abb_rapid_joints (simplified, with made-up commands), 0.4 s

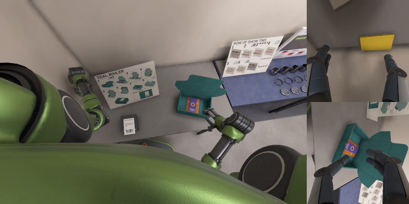R joints 24 -21 129 5 -106 -63, 380 -248 230, 54 45 -71, 54 46 71, 39, tips 0 -29 145, 12 27 147, -12 27 146. L joints 46 16 74 -27 -108 -39, 375 605 111, 14 20 -97, -98 -13 -16, 126, tips 0 75 146, 12 -74 147, -12 -74 147. Torso joints 787. Base. Camera 88 15 968, 37 9 -92, 24 -97 0
T_ROB_R: MoveAbsJ [24.3,-21.1,129.5,4.7,-106.1,-63.0], v10, fine, tool0;
T_ROB_R: g_MoveTo 38.9;
T_ROB_R: Set_thumb [0.0,-28.8,145.2];
T_ROB_R: Set_index [11.5,27.2,146.7];
T_ROB_R: Set_middle [-11.5,27.4,146.2];
T_ROB_L: MoveAbsJ [46.4,15.9,74.0,-26.8,-107.9,-38.8], v10, fine, tool0;
T_ROB_L: g_MoveTo 126.1;
T_ROB_L: Set_thumb [0.0,74.8,145.5];
T_ROB_L: Set_index [11.5,-74.5,146.9];
T_ROB_L: Set_middle [-11.5,-74.3,146.9];
Set_torso [787.2];
Set_base [0.0,0.0,0.0];

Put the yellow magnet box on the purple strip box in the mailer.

T_ROB_R: g_MoveTo 39.3;
T_ROB_R: Set_thumb [0.0,-28.9,145.2];
T_ROB_R: Set_index [11.5,28.0,146.5];
T_ROB_R: Set_middle [-11.5,27.0,146.3];
T_ROB_L: MoveAbsJ [49.4,21.3,54.0,-24.5,-108.1,-25.8], v200, fine, tool0;
T_ROB_L: g_MoveTo 126.0;
T_ROB_L: Set_thumb [0.0,75.4,145.1];
T_ROB_L: Set_index [11.5,-74.0,146.1];
T_ROB_L: Set_middle [-11.5,-74.2,147.0];
Set_base [0.0,0.1,0.0];
